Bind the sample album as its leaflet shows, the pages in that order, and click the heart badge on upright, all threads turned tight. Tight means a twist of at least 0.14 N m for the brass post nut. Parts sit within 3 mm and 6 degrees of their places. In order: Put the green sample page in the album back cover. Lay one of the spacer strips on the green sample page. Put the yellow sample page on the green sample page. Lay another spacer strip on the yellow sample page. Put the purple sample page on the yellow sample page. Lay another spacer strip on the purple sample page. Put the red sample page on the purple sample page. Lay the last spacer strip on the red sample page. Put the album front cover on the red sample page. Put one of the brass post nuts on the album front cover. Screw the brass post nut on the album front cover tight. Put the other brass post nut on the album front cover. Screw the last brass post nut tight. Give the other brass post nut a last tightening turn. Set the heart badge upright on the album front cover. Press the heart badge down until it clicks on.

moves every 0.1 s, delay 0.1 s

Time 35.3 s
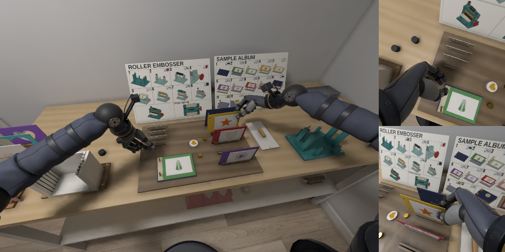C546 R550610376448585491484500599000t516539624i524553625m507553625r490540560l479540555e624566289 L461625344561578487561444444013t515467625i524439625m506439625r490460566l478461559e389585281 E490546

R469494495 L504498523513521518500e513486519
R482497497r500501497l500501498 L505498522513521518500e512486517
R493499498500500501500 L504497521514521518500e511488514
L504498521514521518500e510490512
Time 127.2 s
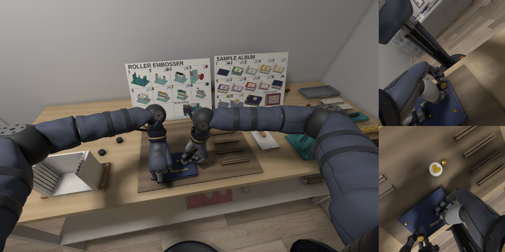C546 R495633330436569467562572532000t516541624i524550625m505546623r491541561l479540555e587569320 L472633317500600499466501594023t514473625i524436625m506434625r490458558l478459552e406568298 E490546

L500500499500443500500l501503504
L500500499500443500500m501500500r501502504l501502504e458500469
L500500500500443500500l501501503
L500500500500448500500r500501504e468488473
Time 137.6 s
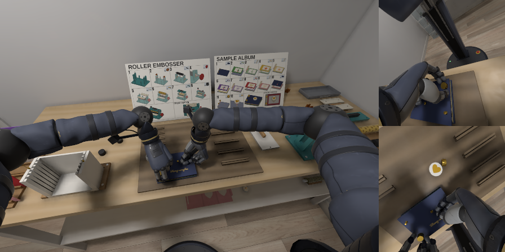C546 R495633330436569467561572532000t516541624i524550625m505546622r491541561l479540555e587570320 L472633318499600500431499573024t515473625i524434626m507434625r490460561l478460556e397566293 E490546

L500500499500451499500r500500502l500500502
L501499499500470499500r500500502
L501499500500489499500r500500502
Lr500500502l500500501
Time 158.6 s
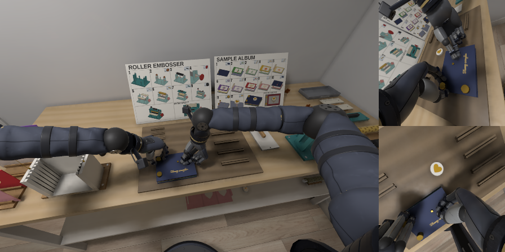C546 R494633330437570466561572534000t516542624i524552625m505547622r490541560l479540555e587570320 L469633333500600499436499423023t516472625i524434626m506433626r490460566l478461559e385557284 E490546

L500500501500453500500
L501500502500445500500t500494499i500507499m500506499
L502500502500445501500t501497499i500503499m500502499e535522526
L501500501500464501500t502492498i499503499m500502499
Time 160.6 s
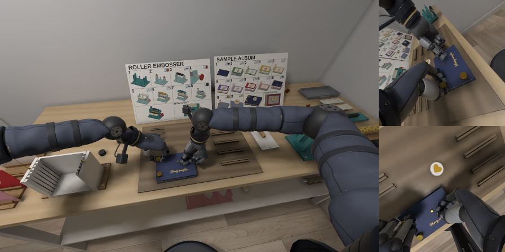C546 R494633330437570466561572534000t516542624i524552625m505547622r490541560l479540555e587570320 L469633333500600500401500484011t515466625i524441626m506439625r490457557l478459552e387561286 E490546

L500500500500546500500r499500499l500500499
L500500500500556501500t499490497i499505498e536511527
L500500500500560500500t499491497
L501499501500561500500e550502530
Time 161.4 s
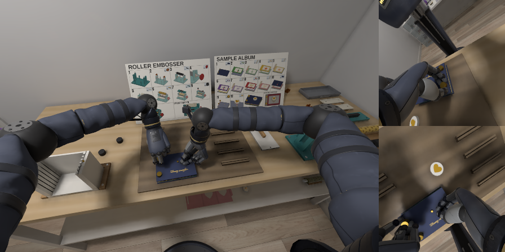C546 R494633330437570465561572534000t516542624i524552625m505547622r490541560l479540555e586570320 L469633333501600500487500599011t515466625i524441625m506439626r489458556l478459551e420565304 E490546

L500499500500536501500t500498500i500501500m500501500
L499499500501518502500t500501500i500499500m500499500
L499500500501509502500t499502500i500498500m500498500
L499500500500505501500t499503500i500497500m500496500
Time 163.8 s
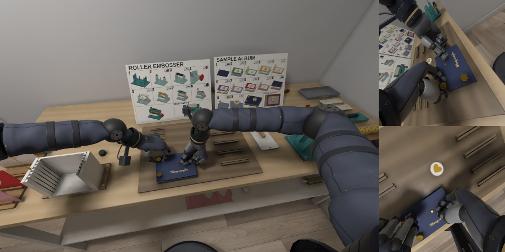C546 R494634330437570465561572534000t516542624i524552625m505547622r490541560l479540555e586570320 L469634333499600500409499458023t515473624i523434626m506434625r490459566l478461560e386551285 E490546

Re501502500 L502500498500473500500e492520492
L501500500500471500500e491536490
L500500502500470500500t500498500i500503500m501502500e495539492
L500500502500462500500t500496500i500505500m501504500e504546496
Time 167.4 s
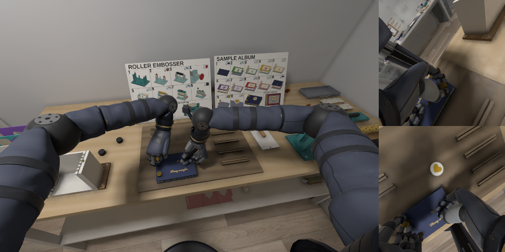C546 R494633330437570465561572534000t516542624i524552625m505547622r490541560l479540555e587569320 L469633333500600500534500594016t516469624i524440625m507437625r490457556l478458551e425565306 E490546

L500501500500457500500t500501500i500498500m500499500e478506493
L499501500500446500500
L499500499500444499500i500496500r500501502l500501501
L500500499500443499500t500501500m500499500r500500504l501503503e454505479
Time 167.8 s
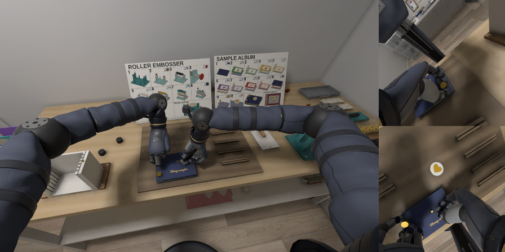C546 R494633330437570465561572534000t516542624i524552625m505547622r490541560l479540555e586569320 L469633333499600500474499597020t516471624i524437625m507435625r490457556l478458551e413568301 E490546

L500500499500443499500r500501504l500501504
L500499499500444499500r500503504l500501503e453499472
L500500499500444499500r500502504l500499504
L500500500500445499500r500502504l501501504e462492472
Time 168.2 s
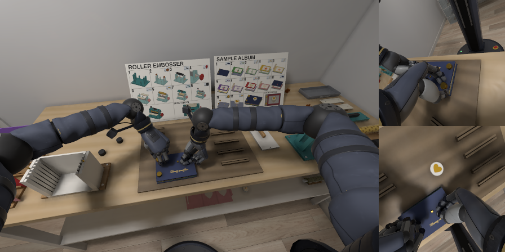C546 R494633330437570465561572534000t516542624i524552625m505547622r490541560l479540555e587569320 L469633333499600500411499546023t516472624i524434626m507434625r490460561l478460555e394568291 E490546

L500500500501448499500r500500502l501501504e470482477
L501499500501456499500r500500502
L501499499501464499500e488477491
L501500499500468500500r500500502
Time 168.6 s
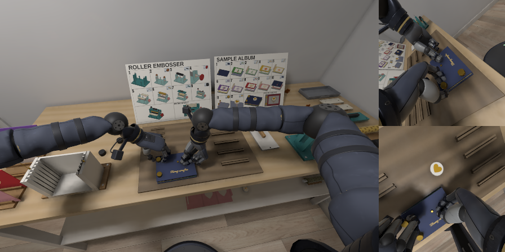C546 R494633330437570466561572534000t516542624i524552625m505547622r490541560l479540555e587570320 L469633333499600500403499477023t516472624i524434626m507434625r490460565l479461559e385561284 E490546

L501500499500470499500e495491495
L502500499500469499500e494515492
L501500499500468500500e493532489
L500500501500466500500i500502500m500502500e499540491
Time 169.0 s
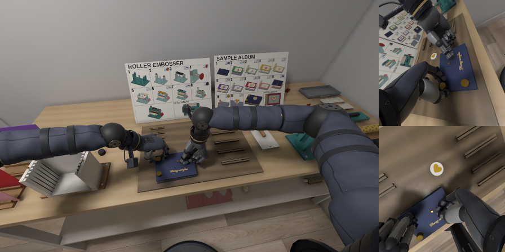C546 R494633330437570465561572534000t516542624i524552625m505547622r490541560l479540555e586569320 L469633332500600500422500437023t516472624i524434626m507434625r490460566l479461559e382564281 E490546

L500501502500460500500t499496500i500506500m500505500e506547494
L501500502501451500500
L501500502501445500500i499506500m500505500
L501500502500444500500t500497501i499506500m500500499
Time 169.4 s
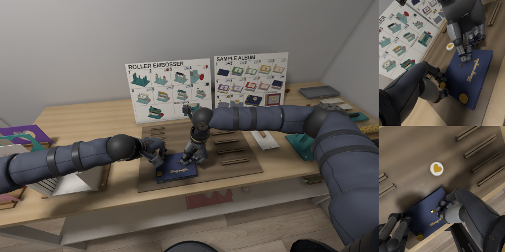C546 R495633330437570465561572534000t516542624i524552625m505547622r490541560l479540555e587569320 L469633333500600500475500403016t515469624i524439626m507437626r490460566l479461559e389581282 E490546

L501500501500461501500t501501501i500506500m500499500
Lt501497499i500501499m500503499r500499499
L500500499500500501500t501492497i499502498m499506498r500500498l500499498
L499501499500505501500t500493498i499500499m499504499r500500497l501500497
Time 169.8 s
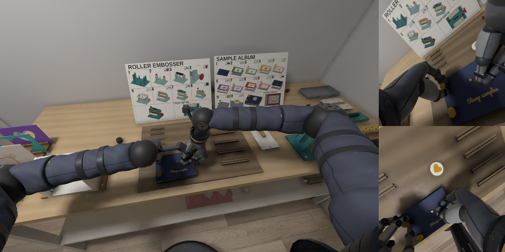C546 R494633330437570465561572534000t516542624i524552625m505547622r490541560l479540555e586569320 L469633333500600501519501402013t515469625i524443626m507438625r490460566l479461559e395585286 E490546

Li499503499m500505499r500500497l501500497
Lt500494498r500500497l500500498
Lt500493498i500504499m500506498r500500497l500500498
Lr500500497l500500498
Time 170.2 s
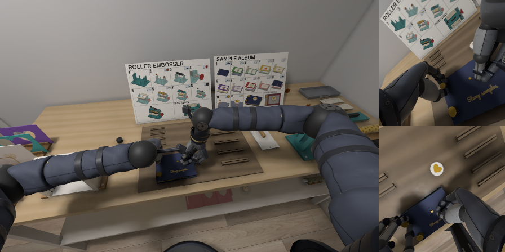C546 R494633330437570465561572534000t516542624i524552625m505547622r490541560l479540555e586569320 L469633333500600501515501401012t515468624i524443625m507438626r491460562l479461556e395585286 E490546

L499500500499501500500t499494498i500503499m499505498l500499498
L499500500499518500500t499493498r499499498
L499500499499542499500t499492498i499503499l500499499e471480482
L498500498499555499500t499491498m500505498r500499498l500499498
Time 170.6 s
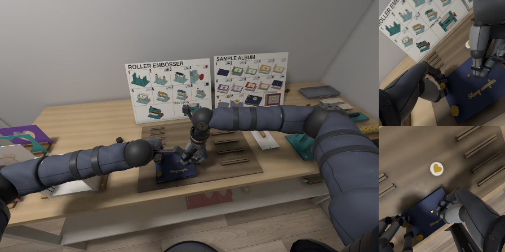C546 R494633330437569465561572534000t516542624i524552625m505547622r490541560l479540555e586569320 L469633333499600499487499401011t516468624i524443625m506439625r490460559l479460554e389581282 E490546

L499500498500557499500i499503499r500499498e474457489
L499500499500550499500t498493498i499504499l500499498e486444502
L499499501500539498500m500507498r500499499e498446509
L499499501500532499500r500499499e503459509
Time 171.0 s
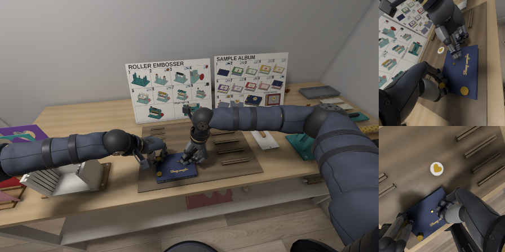C546 R494633330437570465561572534000t516542624i524552625m505547622r490541560l479540555e586569320 L469633332499600499425499434010t516467624i524444625m506439626r490459557l478458551e383562282 E490546

L498499502500530499500
L498499502500530499500
L499499502500531499500
L499499502500533499500
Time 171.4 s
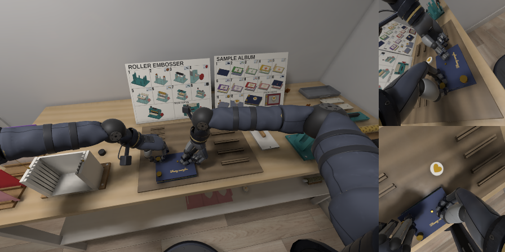C546 R494633330437570466561572534000t516542624i524552625m505547622r490541560l479540555e586569320 L469633332500600499404499473011t516467624i524443625m506439626r490458556l478458551e385559284 E490546

L499499502500535499500e512515510
L500500502500543499500
L500500502501553500500t497493498r499499499
L500499502500559499500e542508530
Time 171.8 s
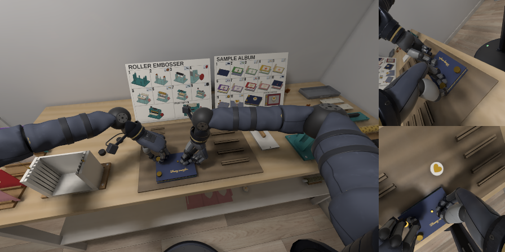C546 R494633330437570466561572534000t516542624i524552625m505547622r490541560l479540555e587569320 L468633333500600500406500535010t516467624i524444625m506439626r490458556l478458551e394566291 E490546

L500499502500561499500
L501499502500561500500e552500529
L502499502500561500500
L502499502500561500500e550493521
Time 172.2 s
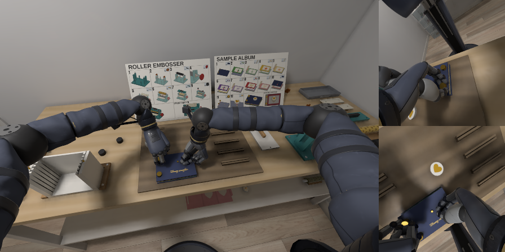C546 R494633330437570465561572534000t516542624i524552625m505547622r490541560l479540555e587569320 L468633333501600500468500595011t515467624i524444625m506439626r489457556l478458551e414567302 E490546

L502499501500560500500t497494498i500501499m500505497
L503499501500545501500t499497499i500501500m500502499
L503499500500525501500t500501500i500499500m500499500
L501499500500511500500t500502500i500499500m500498500
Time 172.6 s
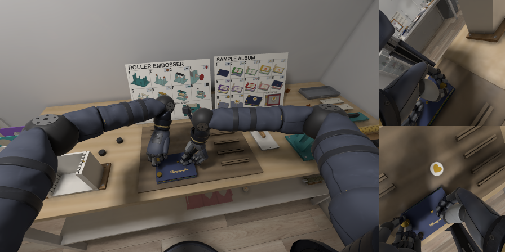C546 R494633330437570465561572534000t516542624i524552625m505547622r490541560l479540555e586569320 L468633333500600500531500595013t516468624i524443626m506439626r489457556l478458551e425565306 E490546

L501499500500505500500t500503500i499498500m500497500
L501499500500485500500t500504500i500496500m500496500e494499499
L500500500500461500500t500504500i500492500m500496500r500501504l501502502
L499500500500447500500t500501500i499492499l501502503e468506490
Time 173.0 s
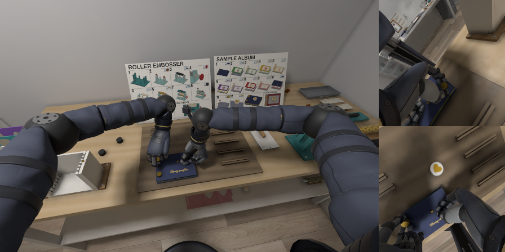C546 R494633330437569465561572534000t516542624i524552625m505547622r490541560l479540555e586569320 L468632333500600500508500600021t515472624i524438626m506434626r489458557l478459551e422565305 E490546

L499500500499444500500i499495500r501503504l501502505
L499500499499444500500i500499500r500501505e457504482
L500501499500444500500r500501505
L500500499500443500500m500501499r500500504l500500502e452498473
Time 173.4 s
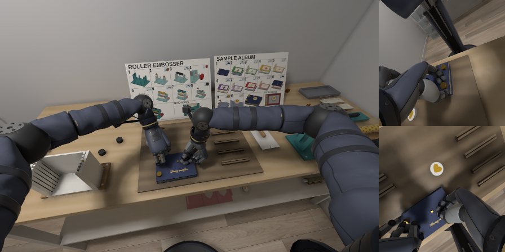C546 R494633330437570465561572534000t516542624i524552625m505547622r490541560l479540555e586569320 L468633333499600499433500574024t516472624i524433625m506433626r490460563l479461556e405566298 E490546

L500500499500443499500i500501500
L500499500501444499500r500500502l500500502
L501500500501446500500r500500501e467481475
L501499500500454499500l500500502
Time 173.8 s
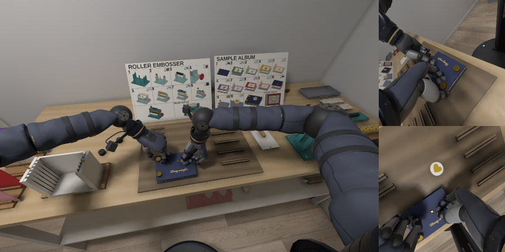C546 R495633330437570465561572534000t516542624i524552625m505547622r490541560l479540555e587569320 L469633333499600499400499501023t516472624i524434625m506434625r490460566l478461559e389562287 E490546

L501499499500465499500e488473491
L501500499501472500500
L501500500501474500500e499479499
L501500499500473499500e496497496
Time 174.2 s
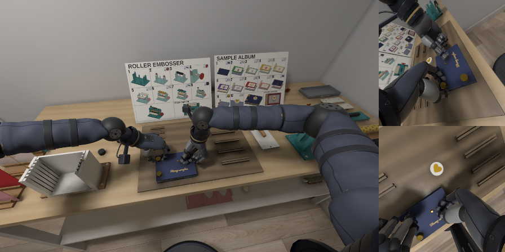C546 R494633330437570465561572534000t516542624i524552625m505547622r490541560l479540555e586569320 L469633333499600500410499456023t516472624i524434625m506434625r490460566l478461560e386552285 E490546

Re501500499 L501500499499472499500e493515493
L501501500499471500500e493530492
L500500502500471501500e495536492
L500500501500464501500t499495500i500505500m500504500e502546494
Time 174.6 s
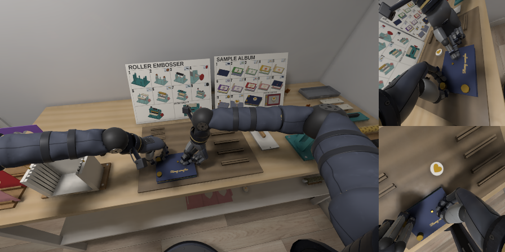C546 R494633330437570465561572534000t516542624i524552625m505547622r490541560l479540555e587569320 L469633332500600499435499424023t516472624i524434625m506434625r490460566l478461560e383563282 E490546

L500500501501453501500
L501500501501446500500i500505500m500504500
L502499502501444500500t500496500i500505500m500499500
L501500501500459501500t501500500i500505500
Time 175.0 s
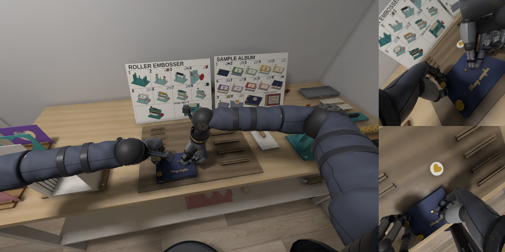C546 R494633330437570466561572534000t516542624i524552625m505547622r490541560l479540555e587569320 L469633333501600499504499400015t514468625i524440626m506437625r490460566l478461560e392578286 E490546

Lt501499500i500501500m500501500
L500501500500499501500t501494498i499501499m500504499r500500499l501500499
Rt500504498 L499500500500505501500t501492498i499501499r500500497l501500497
L499500500499519500500t500495498m500502499e486488493
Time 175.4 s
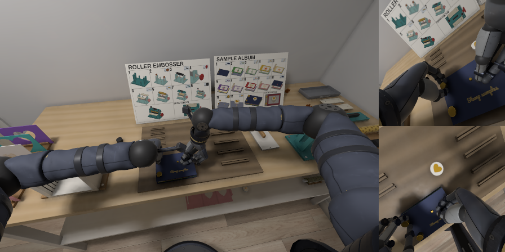C546 R494633330437570465561572534000t516542624i524552625m505547622r490541560l479540555e587569320 L469633333500600500517500401013t515467624i524440625m506437625r490460565l479461559e395580288 E490546

L500501500499541500500t500496499r500500497l500500497
L499501499500555500500t499495498i500503499m500502499r500500497
Rm500506503 L499500499500558499500t499494498l500499498e475465485
L499500500500551498500t498493498i499503499m500503499r500499497l501499498e488448499
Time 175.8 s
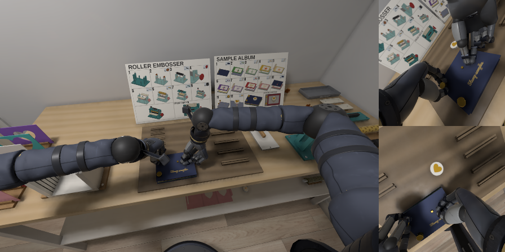C546 R495633330437570466561572534000t516542624i524552625m505547622r490541560l479540555e587569320 L470633332499600498449498414012t516466623i524441625m506437625r490460561l479461555e384570281 E490546

L499499501501540498500i499503499m500505499l501499498e498448506
L499498502501532499500r500499497l500499498
L498498502500529499500l500500498
L499499502500529499500r500499498l500499498
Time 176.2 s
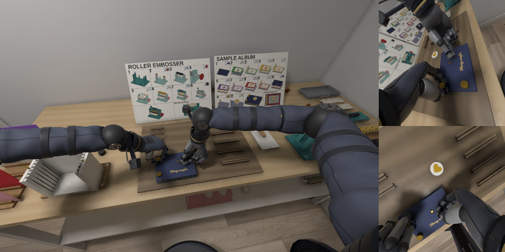C546 R494633330437570465561572534000t516542624i524552625m505547622r490541560l479540555e586569320 L469633332499600499413499450011t516466624i524442625m506437626r490459558l479459553e385554284 E490546

L499499503500530499500e505509505
L500499502500531499500
L500499502500532499500t497494499m500505498r499499499
L500499502500538499500
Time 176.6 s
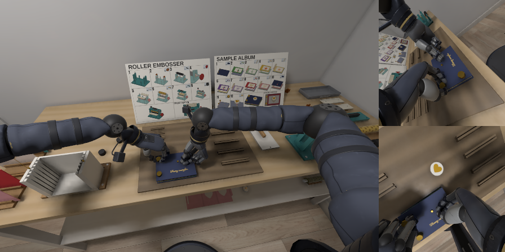C546 R494633330437570466561572534000t516542624i524552625m505547622r490541560l479540555e587569320 L469633332500600499400500493011t516466624i524442625m506438626r490458557l479458552e387560286 E490546

L500499502500549499500e527515521
L501499502500557499500
R501503499 L501499502500560499500e546507530
L502499501500561499500
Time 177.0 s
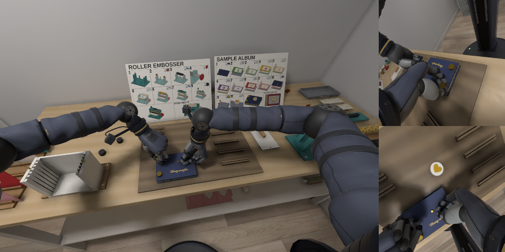C546 R494633330437570466561572534000t516542624i524552625m505547622r490541560l479540555e587569320 L468633333500600500424500565011t515466624i523443625m506438625r490458556l478458551e401566296 E490546

L502499501500561500500t497493498i500501500r500499499l500500499e552498526
L503499501500561500500
L503499501500562500500e544491516
L503499500499552500500t498496499i500500499m500502499
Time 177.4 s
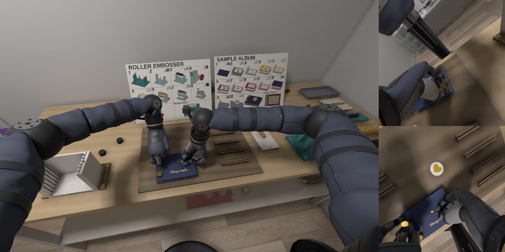C546 R495633330437570465561572534000t516542624i524552625m505547622r490541560l479540555e587569320 L468633333501600500503500600011t515466625i524443625m506438625r490457556l478458551e421565305 E490546

L503499500499532501500t500499500i500500499m500501500l500500501
L502499499500516500500t500501500i500499500m500499500
L501499499500508500500t499503500i500498500m500497500
L501499500500505500500t499504499i500497500m500496499r500501500
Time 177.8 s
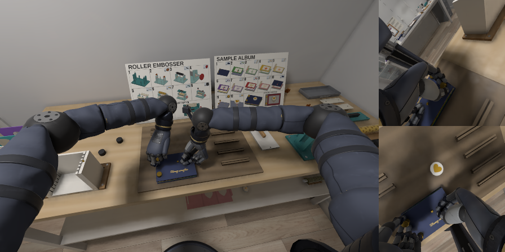C546 R495633330437570465561572534000t516542624i524552625m505547622r490541560l479540555e587569320 L468633333500600500534500594015t516469625i524441625m506437626r490457556l478458551e426563306 E490546

Rt501503499 Lt499505499i500494500m500496500r500501502l501500501
Lm500499500r500500504l501501503
Lt499502500r500501504l501502505
Li500498501r500503504l500501504
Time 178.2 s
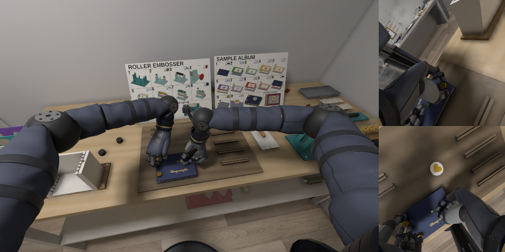C546 R494633330437570465561572534000t517542624i524552625m505547622r490541560l479540555e587569320 L469633333500600500536500593024t515473624i524435625m506434625r490458559l478460554e426563306 E490546

L500500500500489500500r500502504l500500503
L500501499500468500500t500499500r500502503l500500502e485503496
Rt500504499 L499501499500451500500r500500502
L499500500500444500500r500500502l500500501e463506487
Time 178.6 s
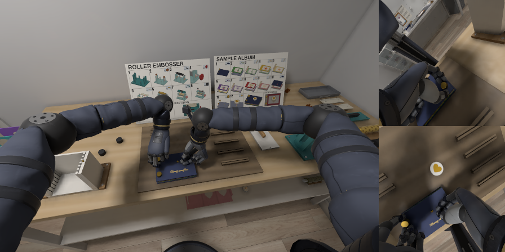C546 R494633330437570465561572534000t516542624i524552625m505547622r490541560l479540555e586570320 L469633333500600500496500600024t515473624i524434626m506434625r490461563l478460558e420565305 E490546

L499500499500443500500l501500501
L500500499500443499500r500500502e453502479
L500499499500443499500
L500499500500444499500r500499501l500501501e454495472
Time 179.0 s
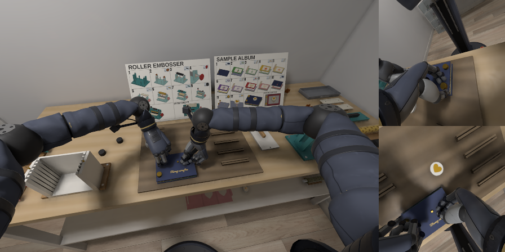C546 R494633330437570465561572534000t516542624i524552625m505547622r490541560l479540555e587569320 L469633333499600500423499564023t515472624i524434626m506434625r490460566l479460559e402566296 E490546

L500499500500444499500
L500499500500445499500e465485474
L501500499501450500500e475473481
L501499500501461500500
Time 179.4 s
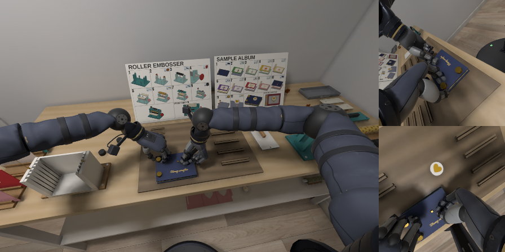C546 R495633330437570466561572534000t516542624i524552625m505547622r490541560l479540555e587569320 L469633333499600499400499491023t515472624i524434626m506434625r490460566l478461559e388559287 E490546

L501499500501471499500
L501500500500475499500e501475500
L500500499500475499500e501479500
L501500499500475500500e497498497
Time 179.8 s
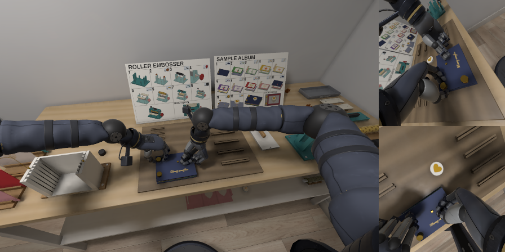C546 R494633330437570465561572534000t516542624i524552625m505547622r490541560l479540555e587569320 L469633333500600500412500452023t515472624i524434626m506434625r490460566l478461559e387549285 E490546

L501500499500474500500e491520493
Re500500500 L501500501500472500500e491534491
L500500502500472500500t500499500i500503500m500502500e494538492
L500501501500464500500t500496500i500506500m500505500e501545495
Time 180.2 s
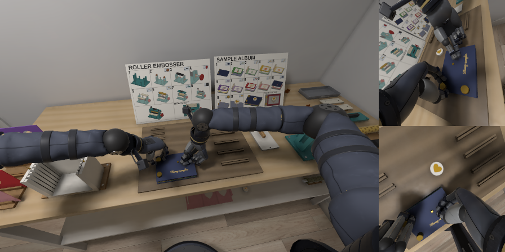C546 R495633330437570466561572534000t516542624i524552625m505547622r490541560l479540555e587569320 L469633332500600499437499422023t515472624i524434626m506434625r490460566l478461559e384561282 E490546

Rm500505503 L500500501500452500500t500496500i500506500
L501500502500445500500t500496500i500506500m501500500
L502499502500445501500t500496500i500506499m500499499
Rm500505502 L501500501500462501500t500501500i499502499m500501499
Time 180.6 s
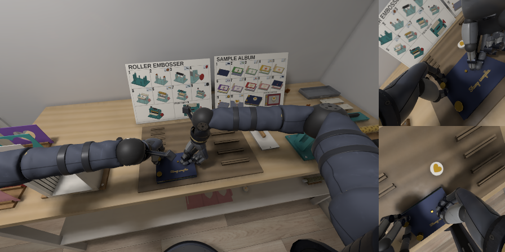C546 R494633330437570465561572534000t516542624i524552625m505547623r490541560l479540555e587569320 L469633333501600499507499400015t515468624i524441626m506436625r490460566l478461559e392576287 E490546

Lt501496499i499502499m500504499r500500499
L499500499500500501500t501493498i499502499m500506499r500500497l501500497
L499500499500505501500m500504499
Rt500504499 L500501499500522501500i499503499m500504499r500500497
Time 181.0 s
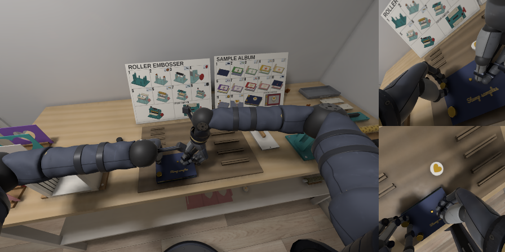C546 R494633330437570465561572534000t516542624i524552625m505546622r490541560l479540555e587569320 L469633333501600500517500401013t516467624i524442625m506438625r490460564l479461557e395577289 E490546

L500501499500544501500t500493498i499504499m500505498r500500497l501499497e471481481
L499500499500552500500
L498500499500550499500t499493498r500500497
L499500499499546499500r500500497l500500498
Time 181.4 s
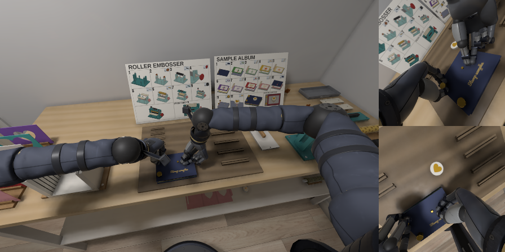C546 R495633330437570466561572534000t516542624i524552625m505547622r490541560l479540555e587569320 L469633333499600500453499412012t516467624i524442625m507438625r490460561l479460554e384569282 E490546

L499500500500540499500e494476498
L499500501500535499500
L499500501500532499500r500499498l500499498
L499500501500532499500
